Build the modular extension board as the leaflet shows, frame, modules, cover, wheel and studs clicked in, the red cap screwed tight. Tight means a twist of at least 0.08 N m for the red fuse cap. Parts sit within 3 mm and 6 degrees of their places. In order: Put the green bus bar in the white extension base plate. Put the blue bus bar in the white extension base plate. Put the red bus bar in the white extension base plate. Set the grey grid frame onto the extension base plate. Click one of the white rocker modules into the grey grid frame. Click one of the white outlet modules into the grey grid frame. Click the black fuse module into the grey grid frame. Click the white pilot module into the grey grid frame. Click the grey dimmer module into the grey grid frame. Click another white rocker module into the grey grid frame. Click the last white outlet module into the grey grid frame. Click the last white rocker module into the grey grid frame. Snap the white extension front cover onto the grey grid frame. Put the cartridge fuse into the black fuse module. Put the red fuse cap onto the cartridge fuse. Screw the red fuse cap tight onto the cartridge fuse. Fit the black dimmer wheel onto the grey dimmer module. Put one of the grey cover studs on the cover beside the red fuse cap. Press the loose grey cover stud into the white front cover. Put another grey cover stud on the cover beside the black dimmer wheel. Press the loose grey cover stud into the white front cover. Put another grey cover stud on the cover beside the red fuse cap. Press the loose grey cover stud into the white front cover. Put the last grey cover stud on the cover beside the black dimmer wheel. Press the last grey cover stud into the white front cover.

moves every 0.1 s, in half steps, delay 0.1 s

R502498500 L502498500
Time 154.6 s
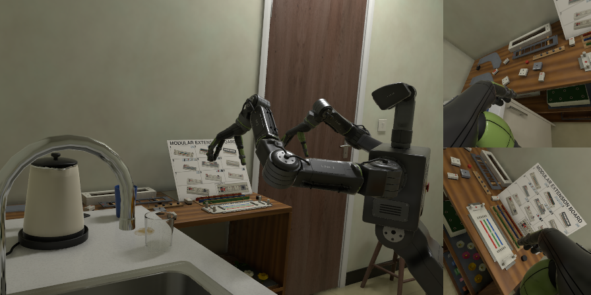C508 R581567707501600500413501549096t515488623i521606624m504606625r487607622l472604602e659549737 L509565625500600500588500452096t515512623i521394624m504394625r487393622l472396602e545556550

hold
Li501500500r500511501l500502501
Li502500500m501500500r500542494l502524507
Lm502500500r502564467l506554496
Li502500500r503553448l507562468
Lr502525452l504540454
Ll502514464
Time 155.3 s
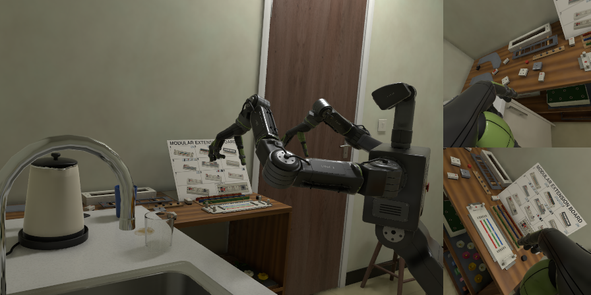C508 R581567707501600500413501549096t515488623i521606624m504606625r487607622l472604602e659549737 L509565625500600500588500452096t515512623i523395624m506394625r489456593l477448599e545556550

hold
Lt500499500i500501500m500501500r500500497l501499493
R521500504489510496500 Lt500488501i500515501m500512500
R551504511473528489500
R577508518458542483500 Lt500485501i500513500m500512500
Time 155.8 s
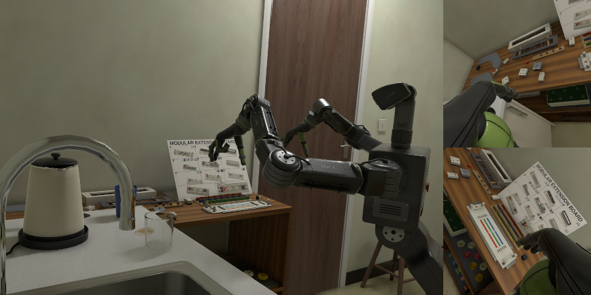C508 R583567707502600497414503551096t515488623i521606624m504606625r487607622l472604602e660549737 L509565625500600500588500452096t515509624i524399625m506396625r490460566l479461560e545556550

R590510522448546485500 Lt500487500i500511500m500512500
R595510521445548488500 Lt500486500i500512500m500512500
R601512518444550492500 Lt500487500i500512500m500512500
R602514514445550498500 L502498498t500488500i500512500m500512500
R603514509443550502500 Lt500490500i500512500m500512500
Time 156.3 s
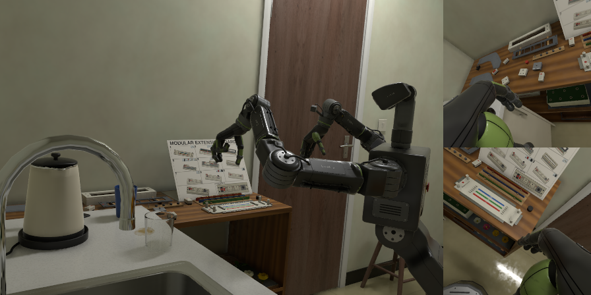C508 R606570711502588452444541572096t515488623i521606624m504606625r487607622l472604602e682555739 L509565625500600500588500452054t515488624i524420625m506417625r490460566l479461559e545556550

R607514505445550508500 Lt500491500i500512500m500512500
R610516502446550514500 Lt500491500i500512500m500512500
R609516498448548518500e678518385 Lt500491500i500505500m500512500
R606514492451548521500e657526361 Lt500490500i500505500m500505500e500502500
R588512490461540521500e614528369 Lt500496500i500503500m500505500
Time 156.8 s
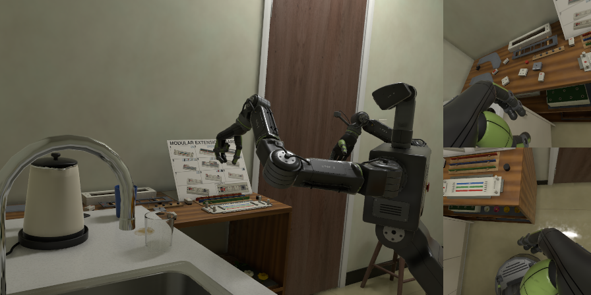C508 R633573711464552423470572563096t515488623i521606624m504606625r487607622l472604602e727561721 L509565625500600500588500452022t515473624i524437626m506435626r490460566l479461559e545556550

R559508491475526517500 Lt500496500
R531506494486514511500 Lt500497499i500502499m500503499
Lt501490497i499505498m500506498r500500498l500500498
Lt500499500i500499500m501500500r500500501l500501500
Li500499501r500500501l500500501
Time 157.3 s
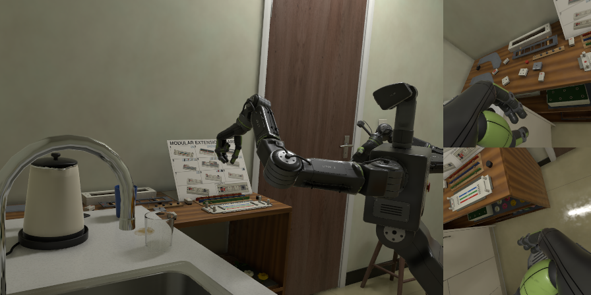C508 R646575709441528424473581552096t515488623i521606624m504606625r487607622l472604602e745566698 L509565625500600500588500452008t515465624i524442625m506441625r490460565l479461559e545556550

R500498498 Lm500497501
R502498498
hold
L499498496
hold
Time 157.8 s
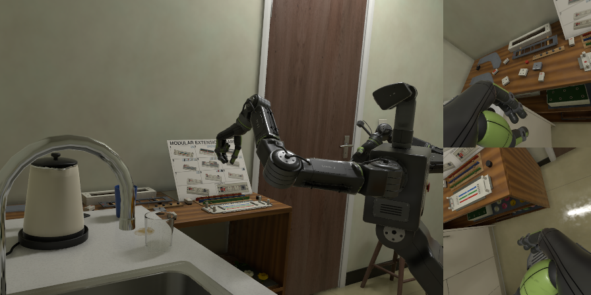C508 R646575710441529424473581552096t515488623i521606624m504606625r487607622l472604602e745566699 L509565625500600500588500452011t515466624i524440626m506440625r490460566l478461560e545556550

hold
hold
B501502498
B505506492
B511513484
B517519476
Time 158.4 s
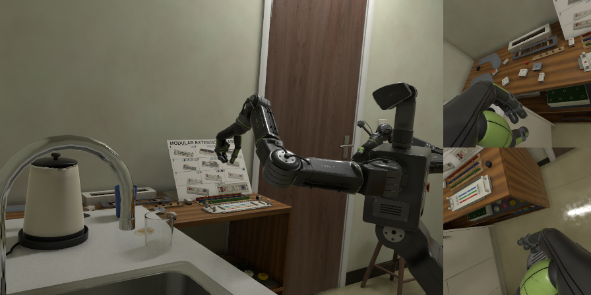C508 R647575709441529425473581552096t515488623i521606624m504606625r487607622l472604602e745566697 L509564626500600500587500451011t515466624i524440626m506440625r490460566l478461560e543556550

B522526469
B527531462
B531536455
B536540449
B539544443
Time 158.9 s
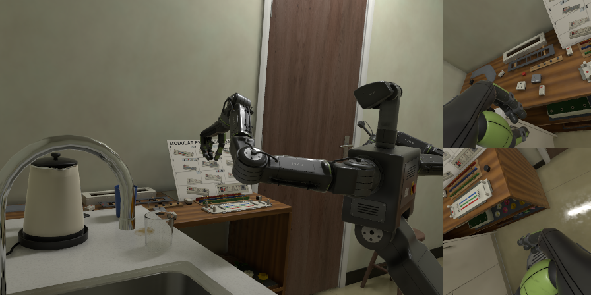C508 R641575704432529433480581555096t515488623i521606624m504606625r487607622l472604602e737566680 L494565638500600500581500441011t515466624i524440626m506440625r490460566l478461560e519556559

L496500501 B543547439
B545549436
B547551434
B548552433
B549553432
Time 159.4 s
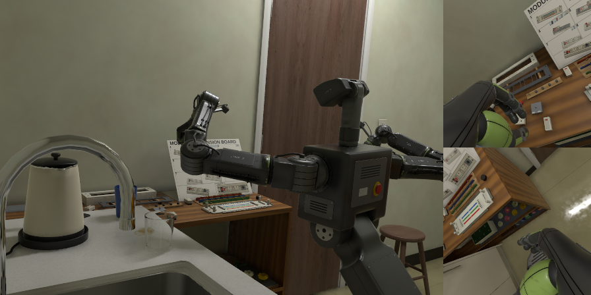C508 R630575696418529450493581558096t515488623i521606624m504606625r487607622l472604602e719566651 L472564665500600500565500424011t515466624i524440626m506440625r490460566l478461560e478556583

B548552432
B547551434
B545550436
B543547439
B540544444
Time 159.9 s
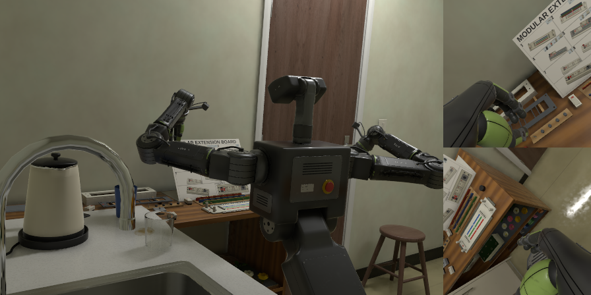C508 R616575691409529472508581558096t515488623i521606624m504606625r487607622l472604602e691566625 L455565700500600500544500410011t515466624i524440626m506440625r490460566l478461560e441556618

B536540449
B531535455
B527530461
R506498497500500500500 B522525468
B517520475
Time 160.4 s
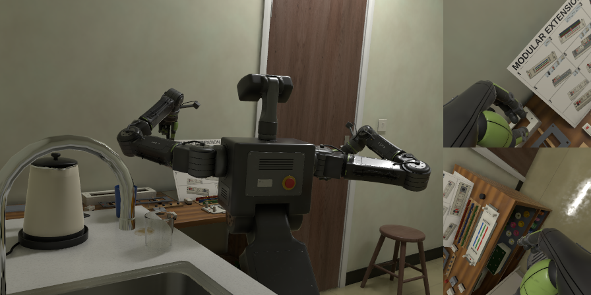C508 R605575689405529489518581556096t515488623i521606624m504606625r487607622l472604602e667566611 L449565728500600500527499404011t515466624i524440626m506440625r490460566l478461560e421556650

B511514484
R504500497 B505507492
hold
hold
hold
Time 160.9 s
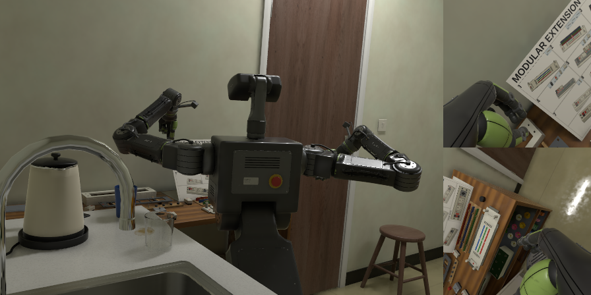C508 R602575689405529494522581555096t515488623i521606624m504606625r487607622l472604602e660566607 L448565736500600500522500402011t515466624i524440626m506440625r490460566l478461560e415556660

hold
hold
hold
hold
hold
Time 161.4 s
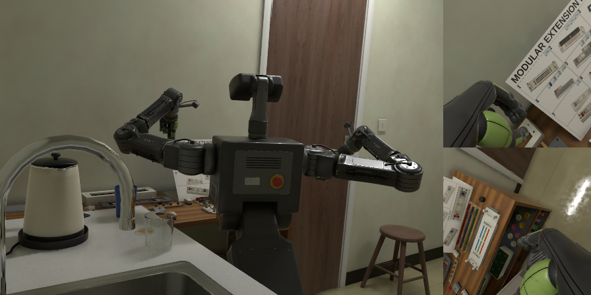C508 R603575689405529494521581555096t515488623i521606624m504606625r487607622l472604602e660566607 L448565736500600500522500402011t515466624i524440626m506440625r490460566l478461560e416556660

L520508500500496500500t500499500i500501500m500501500
L545522504500494500500
L571546507500490500500
L587564510500486500500
L598576510500486500500
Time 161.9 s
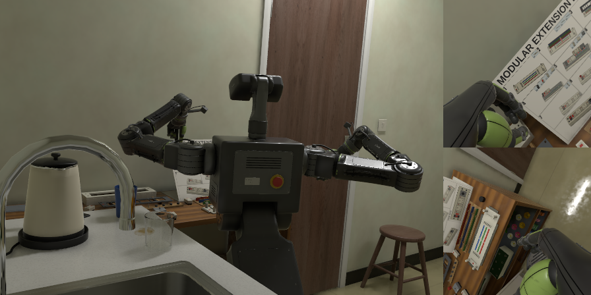C508 R603575689405529494521581555096t515488623i521606624m504606625r487607622l472604602e660566607 L460572737500600500528500404009t515465624i524441626m506441625r490460566l478461560e419557664

L600578510502486500500
L600578510502486500500e558530548
L600576510500486500500e568526550
L598576510500486500500e574532547
L597580508500486500500e577538543
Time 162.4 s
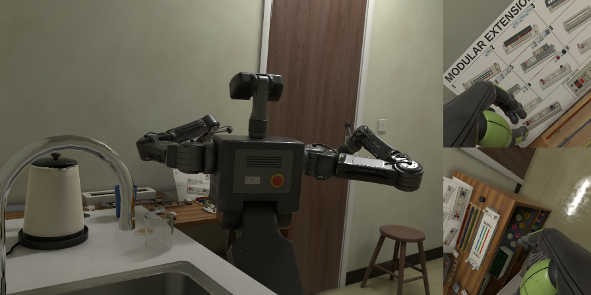C508 R603575689405529494521581555096t515488623i521606624m504606625r487607622l472604602e660566607 L487593740500600500540500408009t515465624i524441626m506441625r490460566l478461560e433565677

L599578508500486498500e580532538
L597576508502486498500e584512535
L595576509502486500500e589512530
L587572508502486500500
L558566505
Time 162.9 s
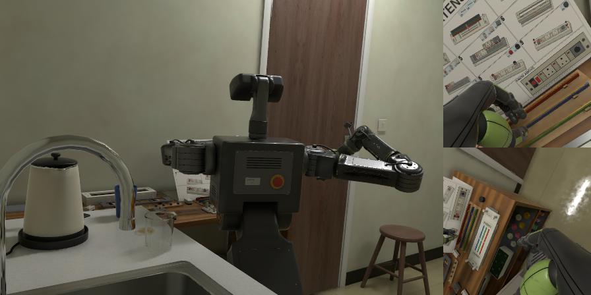C508 R603575689405529494521581555096t515488623i521606624m504606625r487607622l472604602e660566607 L513614743500600500552500415009t515465624i524441626m506441625r490460566l478461560e455572687

L527552503500496500500
L506530499
hold
hold
hold
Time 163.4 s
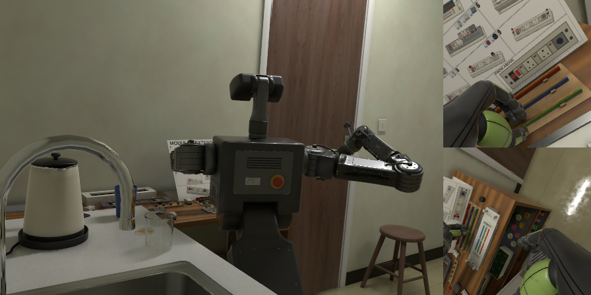C508 R603575689405529494521581555096t515488623i521606624m504606625r487607622l472604602e660566607 L519624744500600500555500416009t515465624i524441626m506441625r490460566l478461560e465578688

L499512506
L500526510
L501530506502502500500
L498522500
L498512498
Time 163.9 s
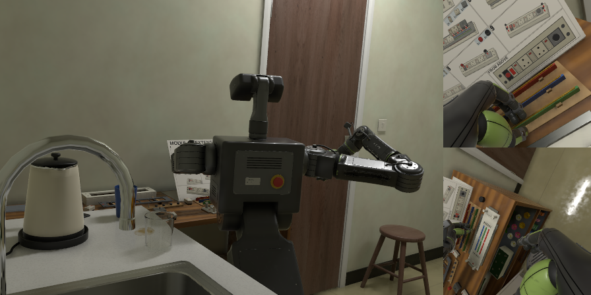C508 R603575689405529494521581555096t515488623i521606624m504606625r487607622l472604602e660566607 L520629745500600501554501416009t515465624i524441626m506441625r490460566l478461560e465580688

hold
hold
hold
L498498502t500495500i500506500m500505500
L496498503
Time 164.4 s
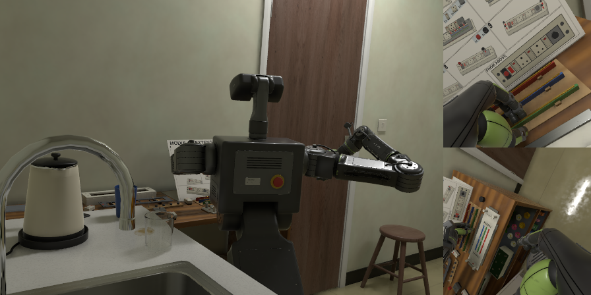C508 R603575689405529494521581555096t515488623i521606624m504606625r487607622l472604602e660566607 L519630745500600501554501416009t515465624i524441626m506441625r490460566l478461560e465581687

Lt500495500i500507500m500505500
L496494501t500495500i500502499m500505500
L498472498t501486495i498508497m500506497r500500499l501500499
L501448494t503472487i496515493m499512493r500500497l501500497e499468506
L516440468t505462478i495520490m499517488
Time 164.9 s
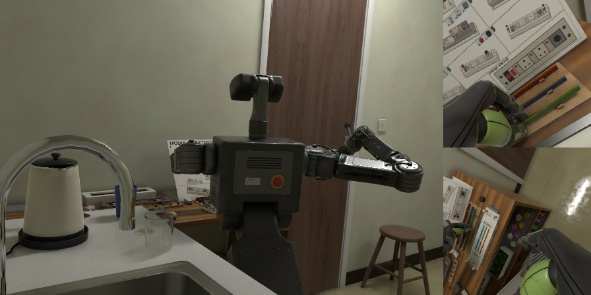C508 R603575689405529494521581555096t515488623i521606624m504606625r487607622l472604602e660566607 L519626746500600501554501416000t515461625i524446626m506446626r490460566l479461560e465580687

L536448440t505464479r500500497e514466508
L550474417i495521490m499519489r500500497l501500497e524460510
L553502413t506465480i496522490e528460509
L535528438498500500500r500500497e527486505
L515540471r500500497l500500498e516508501
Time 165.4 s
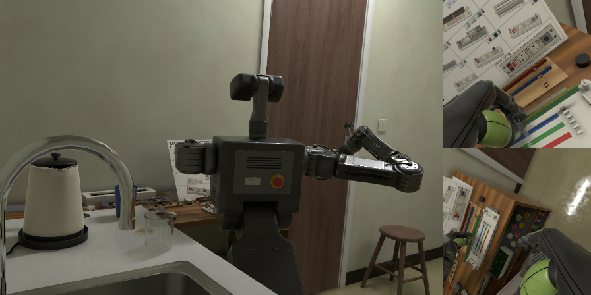C508 R603575689405529494521581555096t515488623i521606624m504606625r487607622l472604602e660566607 L530620729500600502554501416000t515459624i523446626m506446625r490460561l479461555e468571690

L502530491
Lm498518489r500499497l500500498
hold
hold
L500502500491500496500r500499499l500499499
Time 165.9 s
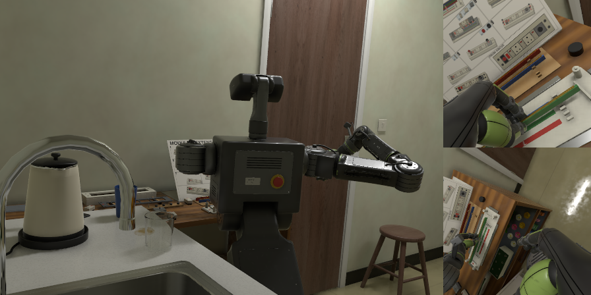C508 R603575689405529494521581555096t515488623i521606624m504606625r487607622l472604602e660566607 L531625727500600501554501416000t515459624i523446626m506446625r490459558l479460553e470572690

L498508502484500491500
L497510505482500489500
L497510505484500489500r499499499l500499499
L499508504489500494500
L498508502
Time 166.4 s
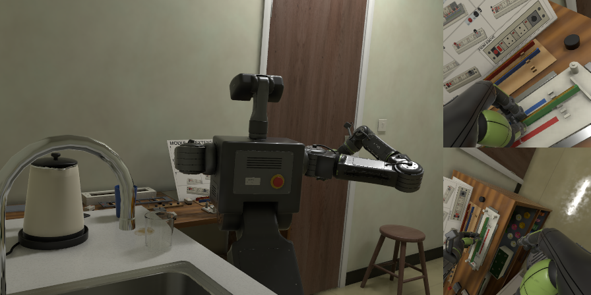C508 R603575689405529494521581555096t515488623i521606624m504606625r487607622l472604602e660566607 L531627727508599488553485417000t515459624i523446626m506446625r490458557l478459551e468574689

L498504502504500501500
L496502501509500502500
L498504498514500508500
L501506496516500511500
L503502493518500511500
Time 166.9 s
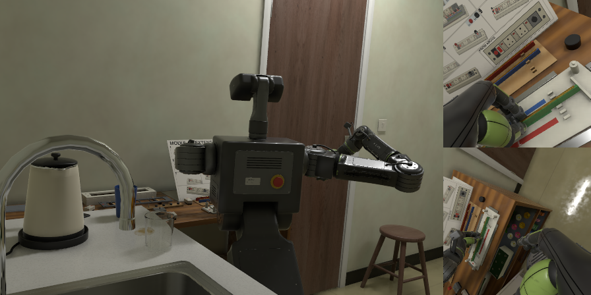C508 R603575689405529494521581555096t515488623i521606624m504606625r487607622l472604602e660566607 L531629728504600494554493416000t515459624i523447626m506446625r490458556l478459551e469575689

L501502494516500511500
L501502496509500506500
hold
hold
Lt503473487i497517493m499514492r500499500
Lt501490497i499506498m500505498
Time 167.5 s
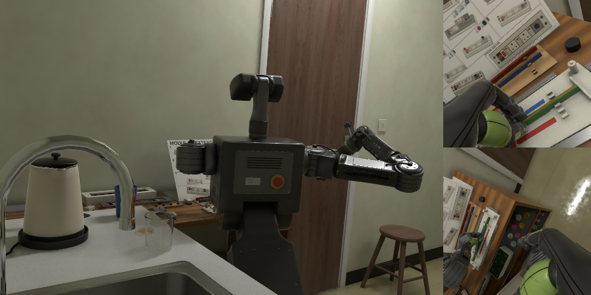C508 R603575689405529494521581555096t515488623i521606624m504606625r487607622l472604602e660566607 L532629727498600503554504416000t515459624i523447626m506446625r490458556l478459551e472575689

Lt500501500i499499500m500499500r500501500
Lt499503500i497497500m499497500r500501500
Lt499504500i499495500m500495500
Lt500505500i500491500m500494500r500500503l500500503
Lt500505500i500495499m500496500r500501504l500501503
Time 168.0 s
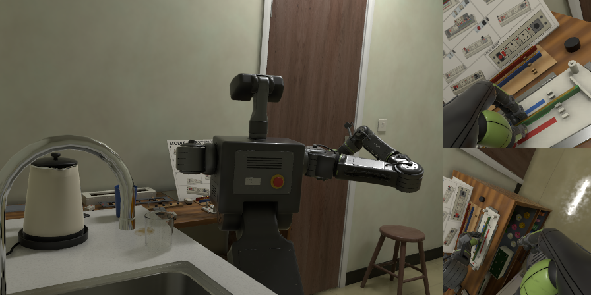C508 R603575689405529494521581555096t515488623i521606624m504606625r487607622l472604602e660566607 L532629727498600503554503416004t515463624i524444626m506443625r490458556l478459551e472575689

Lt500502500i500498499r500501508l501502506
L498494498l501501503
L496470501i500501500m500501500l500500503
L491446508r500500502l500500502
L469446540r500500502e478460502
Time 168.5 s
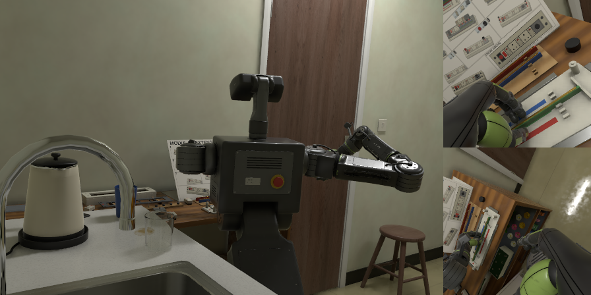C508 R603575689405529494521581555096t515488623i521606624m504606625r487607622l472604602e660566607 L532627727498600503554503416012t515466624i523439625m506440625r490460564l478460557e471574690

L445462575498500498500
L429480597495498497500l501500501
L430496596
L448514571500500498500
L471528540l500500501
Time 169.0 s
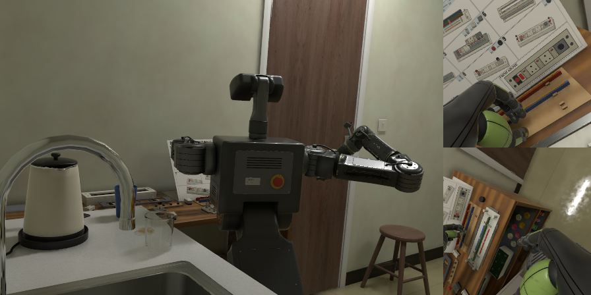C508 R603575689405529494521581555096t515488623i521606624m504606625r487607622l472604602e660566607 L518619746499600500554501416011t515466624i523440625m506440625r490460566l479461559e464568689

L488524514
hold
hold
hold
L498514500e502500500
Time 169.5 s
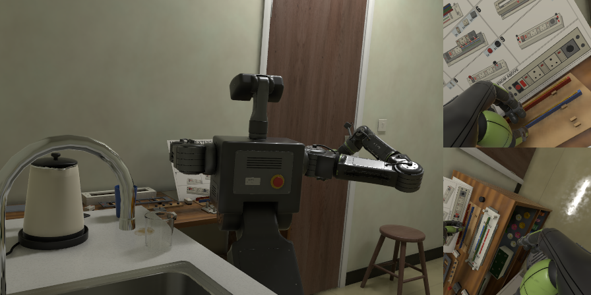C508 R603575689405529494521581555096t515488623i521606624m504606625r487607622l472604602e660566607 L514623751500600500554501416011t515466624i523440625m506440625r490460566l479461560e463570689

L498528502
L500530500500500498500
L500522498
L498512498
hold
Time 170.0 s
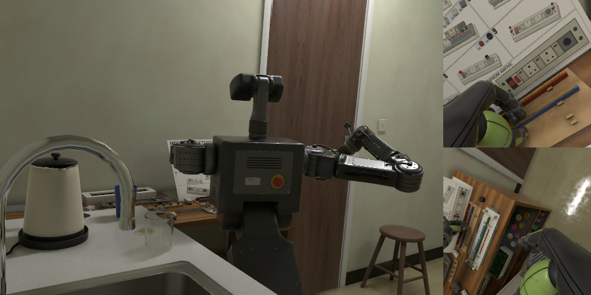C508 R603575689405529494521581555096t515488623i521606624m504606625r487607622l472604602e660566607 L514629751500600500554500416011t515466624i523440625m506440625r490460566l479461560e464573689

hold
hold
L498498500t500495500i500505500m500505500
L496498503
Lt500495500i500506500m500506500
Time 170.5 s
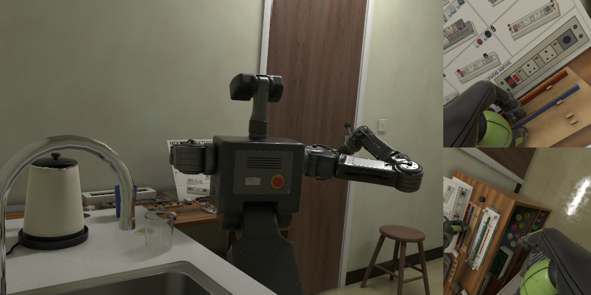C508 R603575689405529494521581555096t515488623i521606624m504606625r487607622l472604602e660566607 L514630752500600500554500416009t515466624i524441626m506441625r490460566l479461560e464573689

L498494500t500495500i500506500m500506500
L500468498t500499499i500502499m500501499
L502444491t502485494i498507497m499507496r500500498l500500499
L522438463t504470485i497512493m498513491r500500497l500500497
L542450431t505463479i496517492m498518489l501500497e511476504
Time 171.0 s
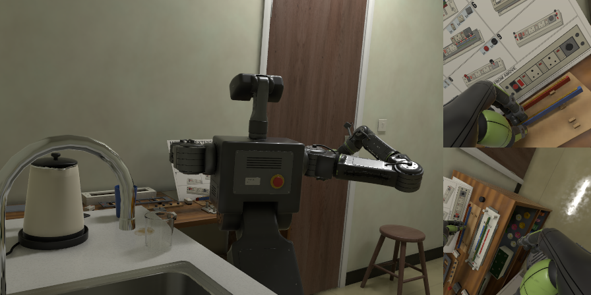C508 R603575689405529494521581555096t515488623i521606624m504606625r487607622l472604602e660566607 L515624752500600500554500416001t515462624i524447625m507446626r490460566l478461560e463570689

L560476407t505465480i496517491r500500497e525490505
L563502403t505466481r500500497l501499498e536504506
L544528431l501500498
L520542468i492514493r500500497l500500498
L502532491m498519488r500500497l500500498
